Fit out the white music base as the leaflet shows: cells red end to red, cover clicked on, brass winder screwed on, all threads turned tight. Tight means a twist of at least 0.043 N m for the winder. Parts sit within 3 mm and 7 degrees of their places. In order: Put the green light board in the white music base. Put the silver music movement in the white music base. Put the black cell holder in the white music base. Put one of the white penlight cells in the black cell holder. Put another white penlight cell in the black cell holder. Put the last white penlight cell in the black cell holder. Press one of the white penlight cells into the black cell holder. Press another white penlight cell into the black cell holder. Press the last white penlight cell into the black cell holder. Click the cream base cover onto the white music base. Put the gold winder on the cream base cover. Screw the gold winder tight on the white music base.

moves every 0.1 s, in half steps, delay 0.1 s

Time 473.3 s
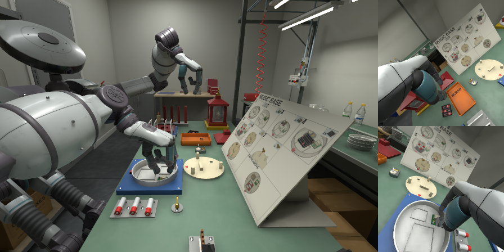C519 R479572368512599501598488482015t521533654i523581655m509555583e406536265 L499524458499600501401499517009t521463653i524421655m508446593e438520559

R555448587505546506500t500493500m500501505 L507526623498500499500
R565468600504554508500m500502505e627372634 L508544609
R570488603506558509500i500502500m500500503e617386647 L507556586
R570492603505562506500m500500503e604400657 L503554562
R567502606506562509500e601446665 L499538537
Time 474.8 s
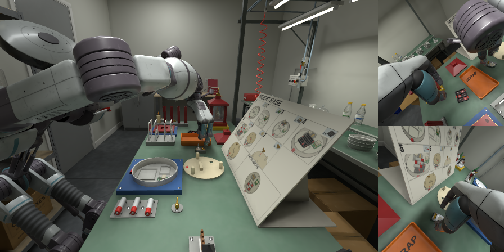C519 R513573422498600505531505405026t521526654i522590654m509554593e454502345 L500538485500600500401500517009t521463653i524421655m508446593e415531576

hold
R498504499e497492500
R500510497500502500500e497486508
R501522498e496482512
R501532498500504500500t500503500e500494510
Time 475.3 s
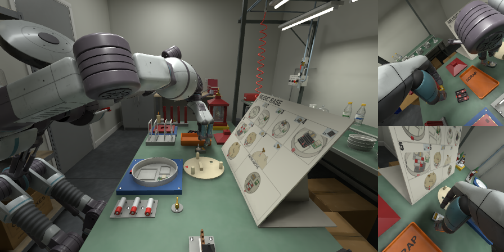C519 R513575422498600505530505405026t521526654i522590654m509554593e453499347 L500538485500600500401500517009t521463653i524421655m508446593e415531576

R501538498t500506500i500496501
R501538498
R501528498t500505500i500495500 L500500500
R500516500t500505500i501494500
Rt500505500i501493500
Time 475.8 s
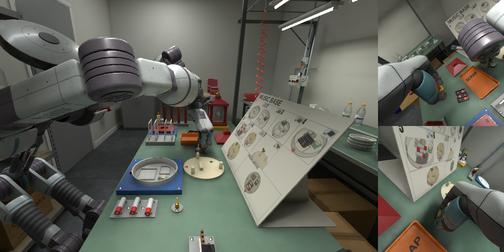C519 R514583422498600505529505404016t522533654i523585655m509554593e454502347 L500538485500600500401500517009t521463653i524421655m508446593e415531576

Rt500504500i501494500
Rt500503499i500495499
Rt501510497i501490497m500500497
R500500500t501517495i502484495m500499496
R498492499500502500500t502518495i503483495
R495476494500506500500t502519495i503482495m500500496
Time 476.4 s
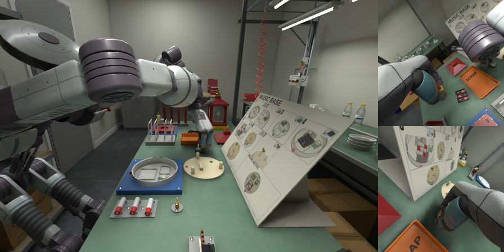C519 R513583422498600505529505404012t521535653i523582655m509554589e454502347 L500538485500600500401500517009t521463653i524421655m508446593e415531577

R481448478501524498500t502518495m500500496
R466424459501548498500m500500496e479456479
R448418440504572498500m500500496e465430473
R436430426504590498500e461436458
R430456417507598498500m500500496e466466432
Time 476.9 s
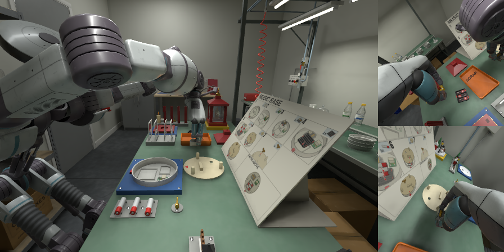C519 R504567410505600507481508402012t521535653i523582655m509554583e448490340 L500538485500600500401500517009t521463653i524421655m508446593e415531576

R430482414510600500500e469492411
R431498412512600501500m500501497e463502397
R430502414512600504500e457516382
R429508416516600505500
R432518418518596503500
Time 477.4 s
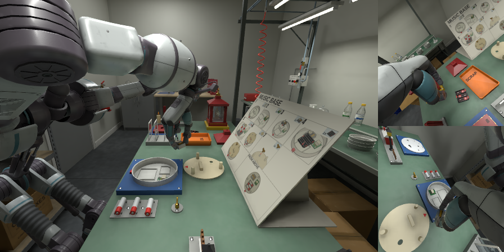C519 R486565389514599510413517454013t521535653i523582655m509555580e437491312 L500538486500600500401500517009t521463653i524421655m508446593e415531577

R444542432515578504500m500501499
R459560451512558504500
R479556474508532503500
R493534490503512502500
R498514499e498500499
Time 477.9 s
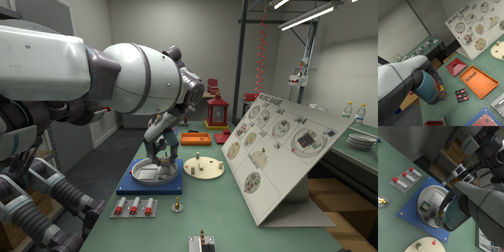C519 R477576378518598511402518498013t521535653i523582655m509556579e427499292 L500538485500600500401500517009t521463653i524421655m508446593e415531577

Re500498503
R500500500
hold
hold
hold
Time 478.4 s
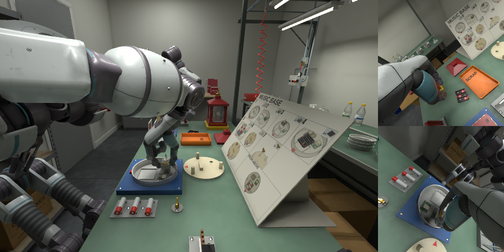C519 R477577378517598511402518498013t521535653i523582655m509556579e427498292 L500538485500600500401500517009t521463653i524421655m508446593e415531576

hold
R498502499502502501500
R497508498
R496514495
R498516496
R498514499
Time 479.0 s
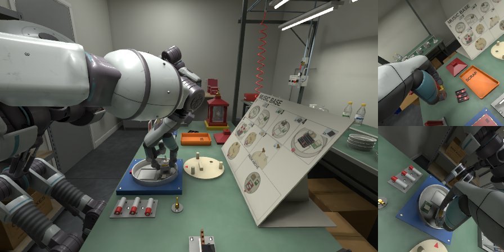C519 R477579377517598512401517499013t521535653i523582655m509556579e426500291 L500538485500600500401500517009t521463653i524421655m508446593e415531576

R499508502
Rt503518495
R497500498
R496500495
R496500495
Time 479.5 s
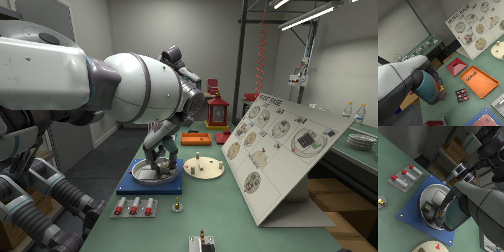C519 R476580377517598512401517499013t522535653i523582655m509556579e426501291 L500538485500600500401500517009t521463653i524421655m508446593e415531576

hold
R500502500498502503500
R503502502494502508500
R504502505492500511500
R506504505490500513500
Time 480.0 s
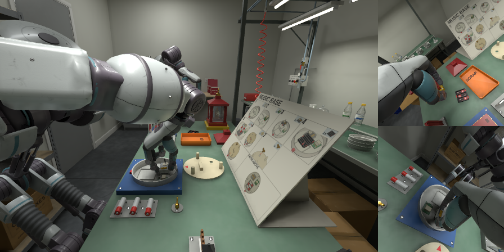C519 R476581377512599508401512499013t522535653i523582655m509556579e429500293 L500538485500600500401500517009t521463653i524421655m508446593e415531576

R505502504492500511500
R502502501495500506500
hold
hold
hold
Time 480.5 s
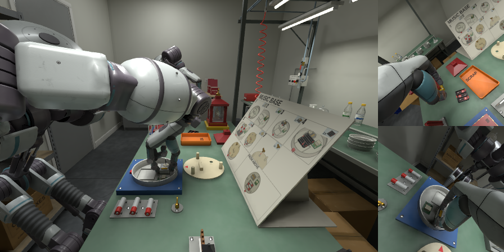C519 R477581377507600504400507498013t522535653i523582655m509556579e431501297 L500538485500600500401500517009t521463653i524421655m508446593e415531576

hold
R502500501500498500500t502513497i502487497
R500500500500496500500t501504499i501495499
Rt500499500i500501500
hold
hold
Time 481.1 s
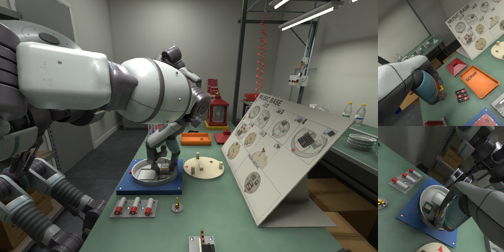C519 R477581377507600504400507496016t522533653i524582655m509556579e432501297 L500538485500600500401500517009t521463653i524421655m508446593e415531576

Rt500500499i500502500
R500500500t500499500i499503500 L500498500
R500492500t500499500i499504500 L500490500
R500480503t500499500i499504500e496484505 L497476500
R502454511500506500500t500496500i499506500m500499503e494470511 L483448499
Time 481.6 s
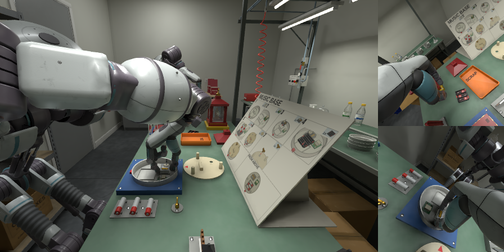C519 R477580377507600504400507497019t522531653i523585655m509556579e431499297 L500537485500600500401500517009t521463653i524421655m508446593e416531576

R505428529502516501500t500492500i499507500m500498508 L466420499
R516412565502534504500t500490500i499509500m500498509 L453404499
R525412599502552504500t500489500i500510500m500499509 L451408498
R533432628502566504500t500489500i500510500m500500506e524464564 L468434499e509472492
R536454638504572505500m500501504e530490556 L489464502
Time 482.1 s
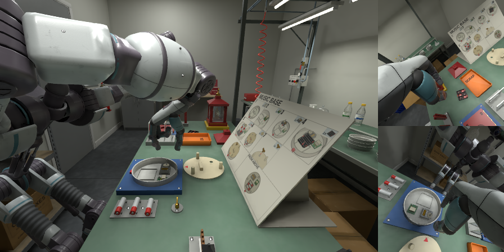C519 R480561392506600503403505525035t522520653i522597655m509553589e434490308 L491516485501600500401501517009t521463653i524421655m508446593e419524574

R536478641504574505500t500495500e532506550 L500486500
R537494639505576504500m500501501e528500552
R537500639505576504500m500500501e519482557 L501500498
R536500641505576504500e514472564
R535502642504574501500
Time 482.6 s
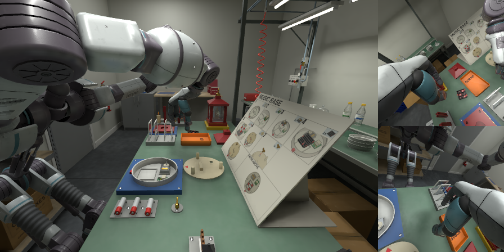C519 R490557428502600500440501580045t522513653i522602655m509554592e441487324 L491513485500600500401500517009t521463653i524421655m508446593e420523573

R536508641503574500500e516482568
R537526639503576500500e528512562
R537548639504576501500e526508575
R534566634504572501500e511478604
R531574621503564500500
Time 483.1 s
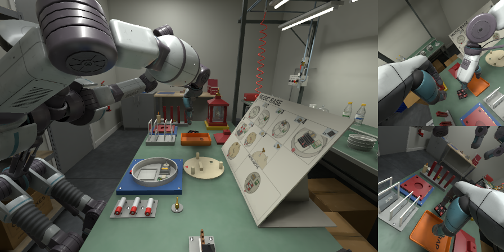C519 R499563464499600499502501600045t522513653i522602655m509554593e446483347 L491513485500600500401500517009t521463653i524421655m508446593e420523573

R520558586502544497500
R512534547501526496500e494480558
R506514515
R503506502502504497500
hold
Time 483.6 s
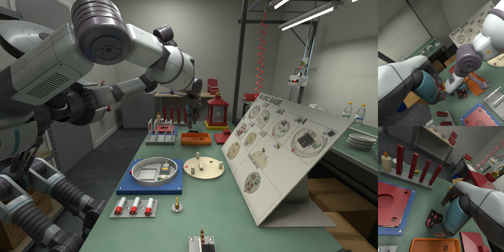C519 R503573480500600499530501595045t522513653i522602655m509554593e445479362 L490513485500600500401500517009t521463653i524421655m508446593e420523573

hold
hold
hold
R501504498
R501510498e510516493
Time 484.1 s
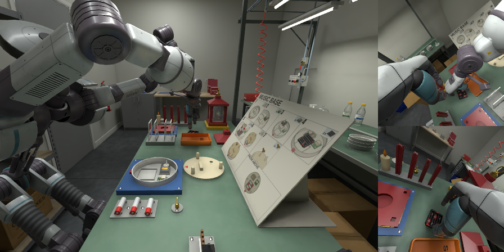C519 R503573480500600500530500595045t522513653i522602655m509554593e445479362 L490513485500600500401500517009t521463653i524421655m508446593e420523573

R503524500e517530488
R504536501t500502500i500499500e520538490
R502544501t500506500i500495500e518534496
R502540501e515530497
R500528500t500505500i500495500e512524497
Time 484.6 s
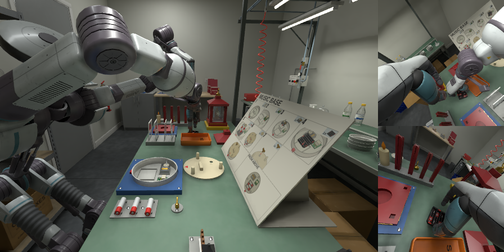C519 R503581480500600500530500595040t522516653i522600655m509554593e449487360 L491513485500600500401500517009t521463653i524421655m508446593e420523573

R500516500t500504500i500495500e506512499
R500506500t500498500i500495500
Rt500499500i500499500
Rt500506499i501493499m500500499
Rt501514498i502487498m500499496
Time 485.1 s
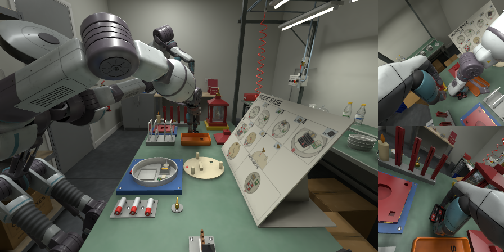C519 R503584480500600501530499595036t522518653i521596655m509554593e450488359 L490513485500600500401500517009t521463653i524421655m508446593e420523573

R500502497t501518497i502483497
R500492497t501517498m500500496
R497478490498498499500t501518498i502482497m500500496
R487448465500496500500m500500496
R473420429500494503500m500500496
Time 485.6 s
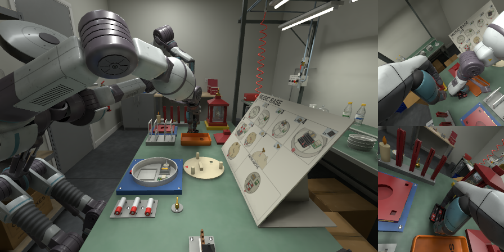C519 R502579477501600500529500596033t522521653i521594654m509554586e448486356 L491513485500600500401500517009t521463653i524421655m508446593e420523573

R458400393502490504500m500500496
R448394367504488505500
R443394356504488505500m500500496
R445400355502486507500
R443424356502486507500
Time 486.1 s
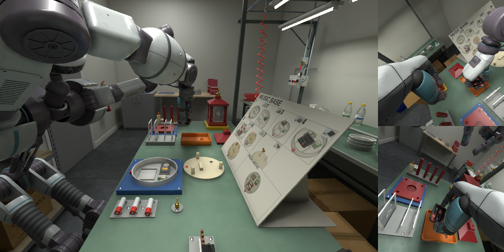C519 R490553445498600503519498598033t522521653i521594654m509554580e434479320 L490513485500600500401500517009t521463653i524421655m508446593e420523573

R445452355502486507500m500502498
R443478354501486508500
R445498355501486508500
R445524355502488507500
R445550355502488507500
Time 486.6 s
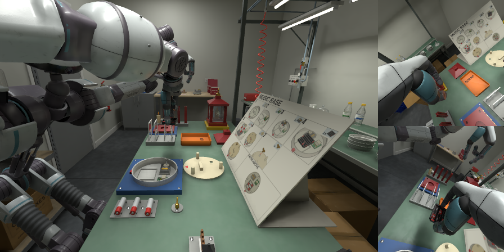C519 R475549408494600505508495600034t522521653i521594654m509556578e416490286 L491513485500600500401500517009t521463653i524421655m508446593e420523573

R446578356502486507500
R450596361502486507500
R457602385501490506500e430574427
R467594415500492503500
R481568455
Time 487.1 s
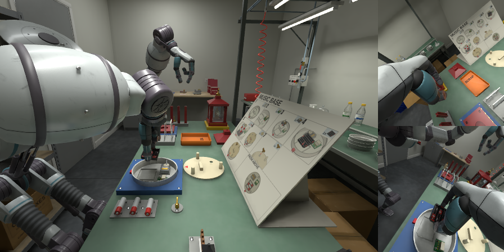C519 R463571376491599508499492600034t522521653i521594654m509556578e397511264 L490513485500600500401500517009t521463653i524421655m508446593e420523573

R492542484
R500516500
R502504501499500502500
R500500500
hold
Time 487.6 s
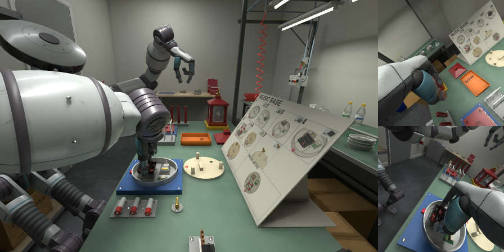C519 R463576374490599507498493600034t522521653i521594654m509556578e396513263 L491513485500600500401500517009t521463653i524421655m508446593e420523573

hold
hold
R500502500
R500504500499498502500
R500510497
R500514497
